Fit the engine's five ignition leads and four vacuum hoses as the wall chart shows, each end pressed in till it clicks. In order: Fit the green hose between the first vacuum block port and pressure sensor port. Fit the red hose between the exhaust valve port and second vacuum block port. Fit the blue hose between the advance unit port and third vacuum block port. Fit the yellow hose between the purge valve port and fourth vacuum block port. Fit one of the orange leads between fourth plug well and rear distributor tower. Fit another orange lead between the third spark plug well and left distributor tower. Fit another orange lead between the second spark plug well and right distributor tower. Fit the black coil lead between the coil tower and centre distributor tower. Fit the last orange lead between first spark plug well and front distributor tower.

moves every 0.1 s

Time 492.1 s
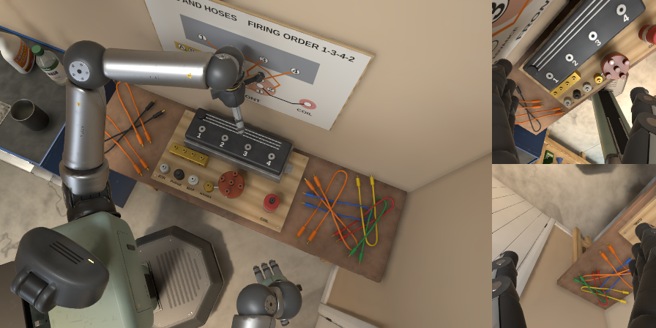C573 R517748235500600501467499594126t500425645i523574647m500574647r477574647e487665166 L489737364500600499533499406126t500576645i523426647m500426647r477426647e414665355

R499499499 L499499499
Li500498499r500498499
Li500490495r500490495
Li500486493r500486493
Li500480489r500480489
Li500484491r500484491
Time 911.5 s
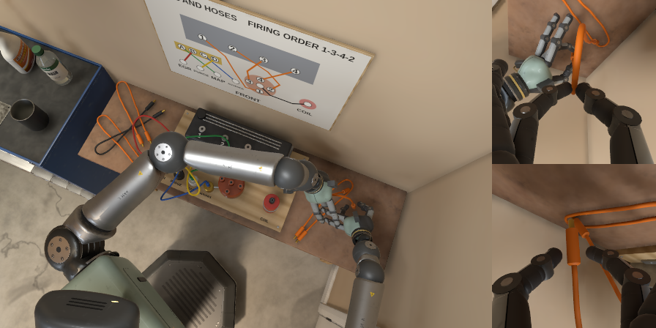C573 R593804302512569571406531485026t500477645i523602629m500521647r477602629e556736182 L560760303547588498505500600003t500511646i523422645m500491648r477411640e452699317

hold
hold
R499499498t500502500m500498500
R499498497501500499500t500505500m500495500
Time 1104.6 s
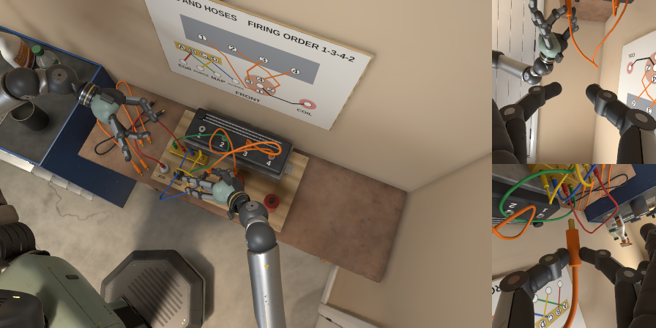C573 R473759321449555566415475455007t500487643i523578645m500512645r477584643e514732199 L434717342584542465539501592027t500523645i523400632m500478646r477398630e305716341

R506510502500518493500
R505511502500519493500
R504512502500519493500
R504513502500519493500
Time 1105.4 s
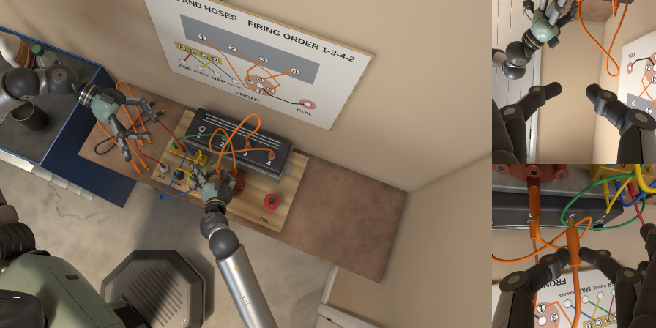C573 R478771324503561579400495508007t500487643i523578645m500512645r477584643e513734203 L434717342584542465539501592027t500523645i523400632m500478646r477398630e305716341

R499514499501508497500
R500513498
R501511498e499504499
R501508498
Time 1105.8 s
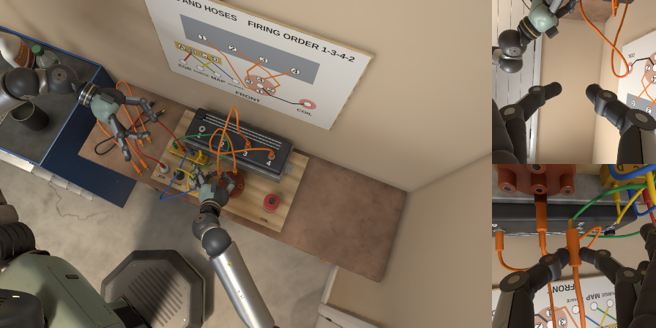C573 R478777324510561579401497515007t500487643i523578645m500512645r477584643e512737204 L434717342584542465539501592027t500523645i523400632m500478646r477398630e305716341

hold
hold
hold
hold
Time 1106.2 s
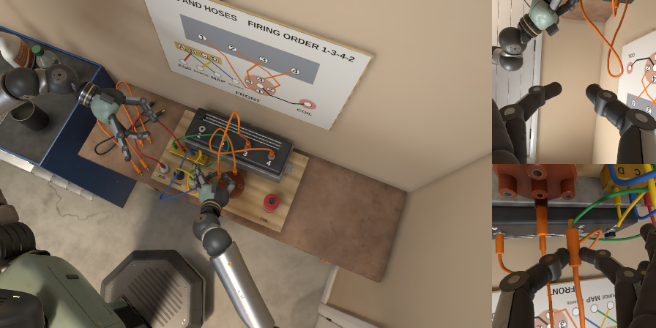C573 R478778324510561579401497515007t500487643i523578645m500512645r477584643e512737204 L434717342584542465539501592027t500523645i523400632m500478646r477398630e305716341

hold
hold
Rm500448451 L501499497
hold
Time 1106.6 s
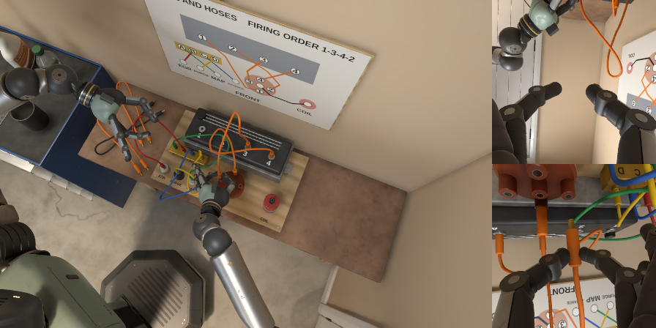C573 R478778324510561579401497515007t500487643i523578645m500512645r477584643e512737204 L434717342584542465539501592027t500523645i523400632m500478646r477398630e305716341

hold
hold
R499500499
R500506500501500500500
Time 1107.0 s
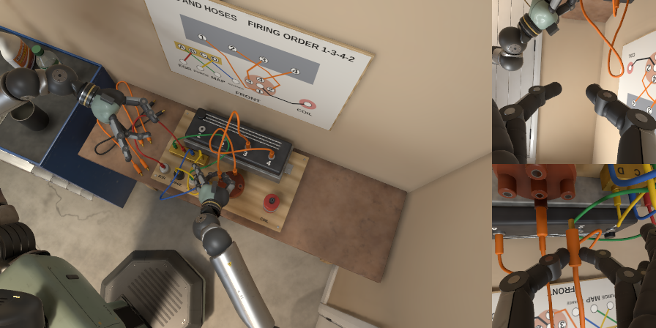C573 R478778324510560579401497515007t500487643i523578645m500512645r477584643e512737204 L434717341584542465539501592027t500523645i523400632m500478646r477398630e305716341

R501512502502500499500
R501514501 L501499498
R501513500501500500500
R500508499
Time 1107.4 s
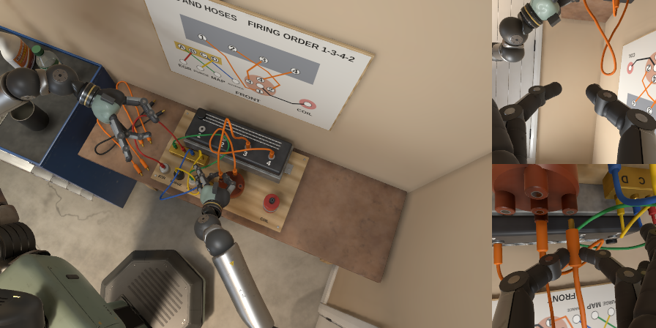C573 R479785325510559580401498515007t500487643i523578645m500512645r477584643e512742203 L434717341584542465539501592027t500523645i523400632m500478646r477398630e305716341

R500502499
hold
hold
R500500500497499501500
R500502500494500501500
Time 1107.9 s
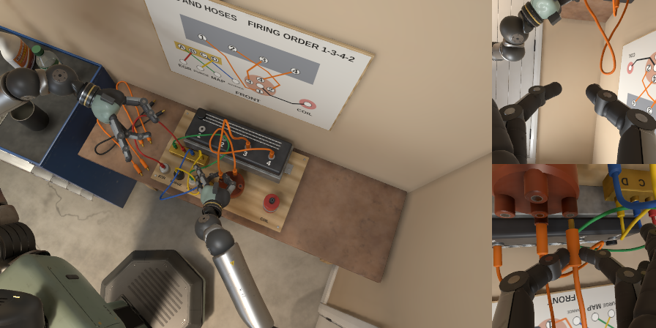C573 R479785325510561579401497514007t500487643i523578645m500512645r477584643e512742204 L434717341584542465539501592027t500523645i523400632m500478646r477398630e305716341

R500503500
R500504499499500500500
R500505498
R500506498
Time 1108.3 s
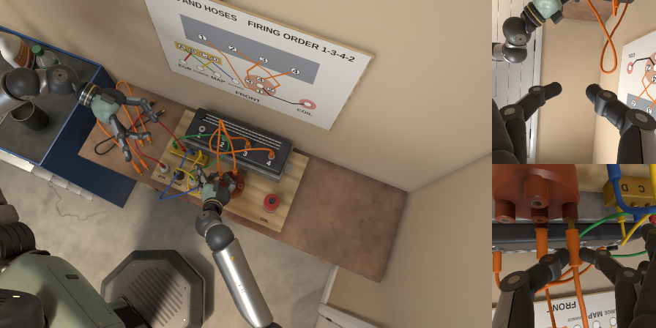C573 R479787326510563577401497515007t500487643i523578645m500512645r477584643e511741206 L434717341584542465539501592027t500523645i523400632m500478646r477398630e305716341

hold
hold
hold
R500507498 L500499499
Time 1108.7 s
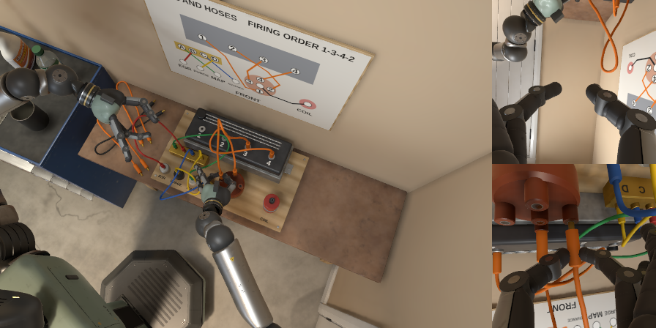C573 R479787326510563577401497515007t500487643i523578645m500512645r477584643e511742206 L434717341584542465539501592027t500523645i523400632m500478646r477398630e305716341

R500509498
R500509498
hold
hold
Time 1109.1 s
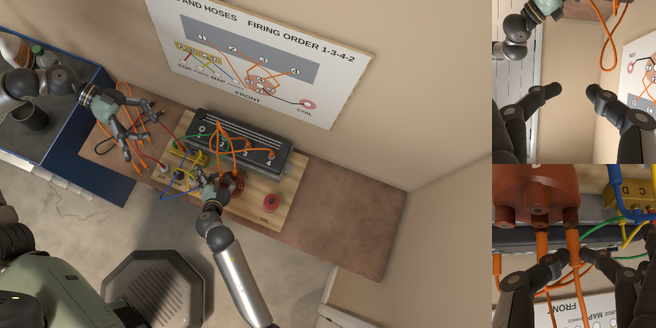C573 R479788326510563577401497515007t500488643i523578645m500512645r477584643e511743205 L434717341584542465539501592027t500523645i523400632m500478646r477398630e305716341

R499505497
R499504496
R499508497
R499513497
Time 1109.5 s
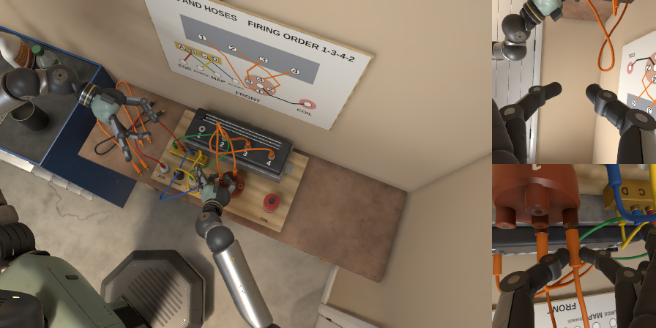C573 R479788326510563577401497515007t500488643i523578645m500512645r477584643e511743205 L434717341584542465539501592027t500523645i523400632m500478646r477398630e305716341

R500516496
R500519496
R500519497
R500515498
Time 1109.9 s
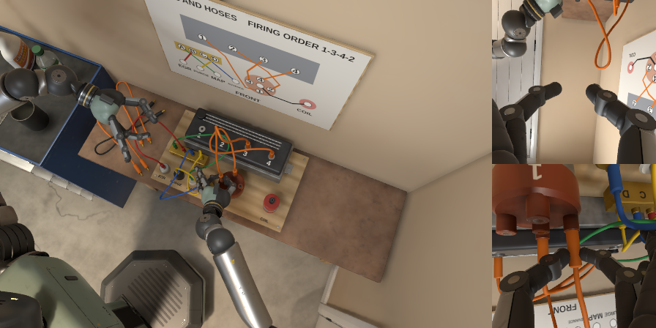C573 R479790325510562578401497515006t500488643i523578645m500512645r477584643e511744204 L434717341584542465539500592027t500523645i523400632m500478646r477398630e305716341

hold
hold
R499509498
R499504498
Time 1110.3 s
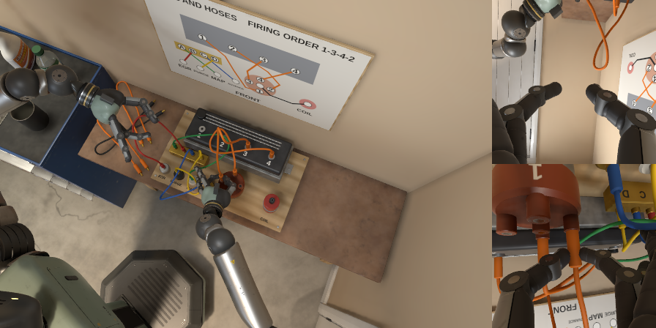C573 R479790325510562578401497515006t500488643i523578645m500512645r477584643e511744204 L434717341584542465539501592027t500523645i523400632m500478646r477398630e306716341

R499503499
hold
hold
hold
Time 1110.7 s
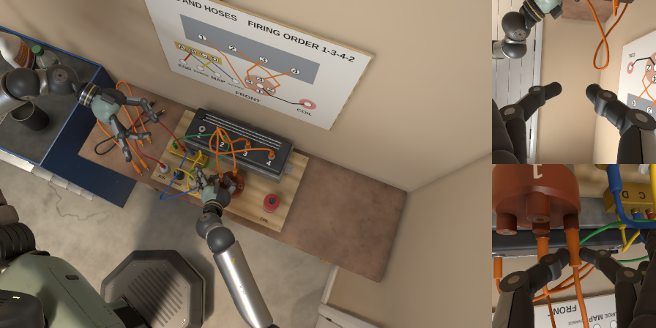C573 R479790325510563577401497515006t500488643i523578645m500512645r477584643e511744205 L434717341584542465539501592027t500523645i523400632m500478646r477398630e305716341

hold
Rt500526485m500460473r500503498
Rt500507497m500489496r500501500
Rt500499500m500500501
hold
Rt500500499m500500499
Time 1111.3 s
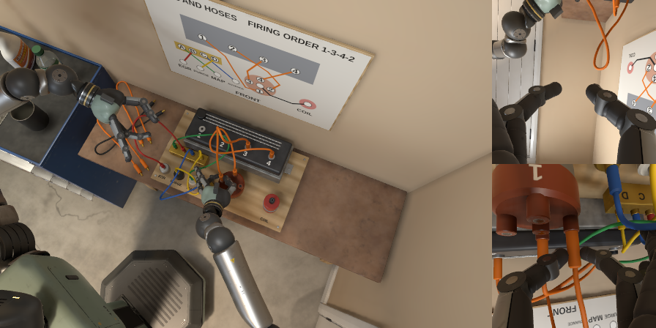C573 R479790325510563577401497514011t500485643i523578645m500514647r477585643e511744205 L434717341584542465539501592027t500523645i523400632m500478646r477398630e305716341

R500503499t500500499m500500499r500499501
Rt500496500i500505498m500504499r500503498
Rt500493501i500512494m500507500r500509494
Rt500491502i500514492m500508501r500507495
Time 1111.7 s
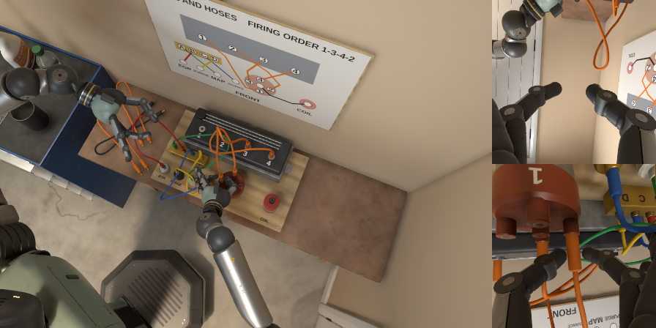C573 R479791325509563577401497514019t500481643i523584642m500518646r477588641e511744205 L434717341584542465539501592027t500523645i523400632m500478646r477398630e305716341

Rt500494502i500514492m500505501r500512491
R500499496t500498501i500513491m500502500r500507495
R499498491i500511492r500509493
R498497486m500499500r500507494
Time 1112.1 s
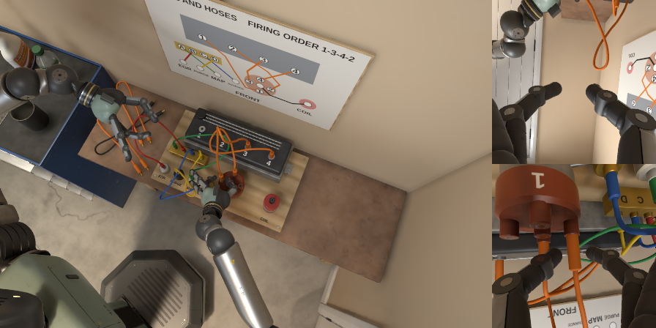C573 R478791323510563577401497514026t500477645i523598633m500521646r477598633e512744204 L434717342584542465539501592027t500523645i523400632m500478646r477398630e305716341

R498494481
R498491478i500503497r500503497e503493486
R499488480i500502498r500504496e504489487
R499486484i500503497r500504496
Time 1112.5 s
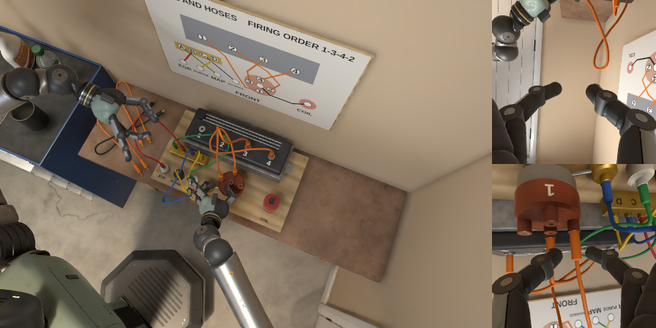C573 R478787315510563577401498515025t500478645i523599632m500521646r477600632e513741198 L434717341584542465539501592027t500523645i523400632m500478646r477398630e305716341

R500481487i500505495r500503497
R502476488500500502500i500506494
R503473489500501508500
R504472490500501514500r500503498
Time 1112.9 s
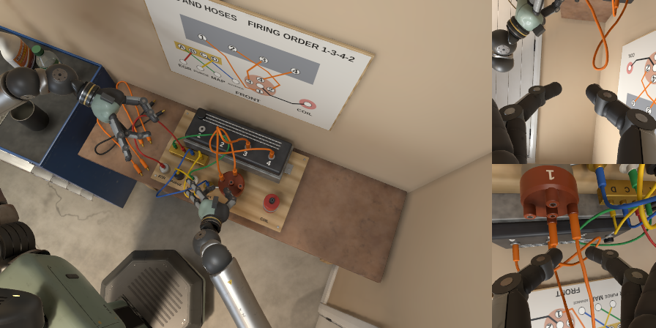C573 R478777311507564577402490517025t500478645i523600631m500521646r477599632e514736195 L434717342584542465539501592027t500523645i523400632m500478646r477398630e305716341

R506474492501503516500
R508477495501504517500i500504496r500504496
R510481498501504517500r500502498
R514484500501504517500
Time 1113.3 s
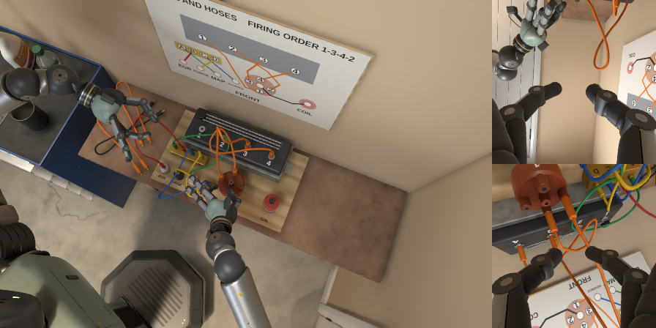C573 R482768310496563578409466522025t500478645i523601631m500521646r477602629e515734188 L434717341584542465539501592027t500523645i523400632m500478646r477398630e305716341

R520487502501504517500
R525489504501504517500
R528491505502504517500
R527494507502504517500
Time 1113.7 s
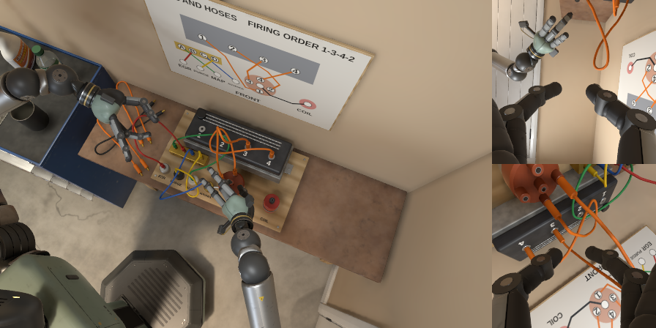C573 R492764312485559579422444527025t500478645i523601631m500521646r477603629e515736183 L434717341584542465539501592027t500523645i523400632m500478646r477398630e305716341

R526497508501504517500
R525501510501504516500e499506502
R525502513502504516500e499506506
R524503514501504517500
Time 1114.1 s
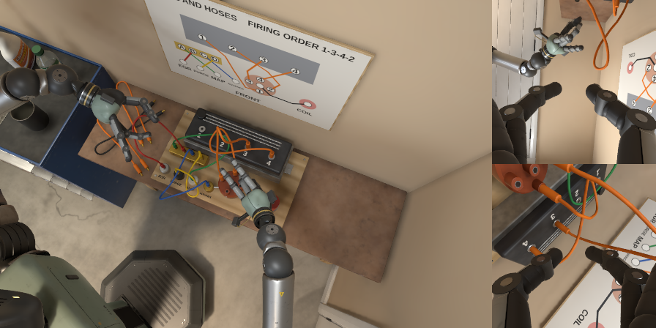C573 R503764317475552582440426530025t500478645i523601631m500521646r477603629e515738184 L434717341584542465539501592027t500523645i523400632m500478646r477398630e305716341

R522504516501504517500
R520504518502505516500
R517506518501505516500
R513505518501505517500
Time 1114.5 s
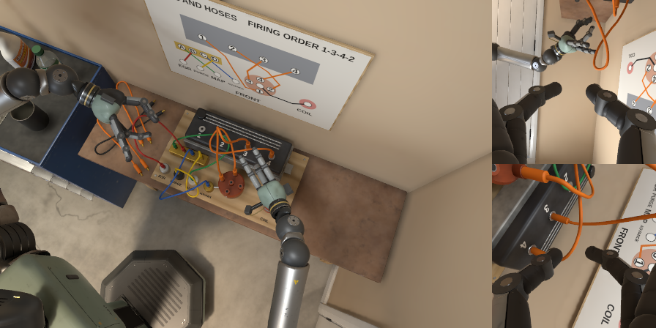C573 R512766325469544584462413532025t500478645i523601631m500521646r477603629e514743191 L434717341584542465539501592027t500523645i523400632m500478646r477398630e305716341

R508505518501504517500
R503506519502504516500
R498506520502504513500
R495506519501503509500
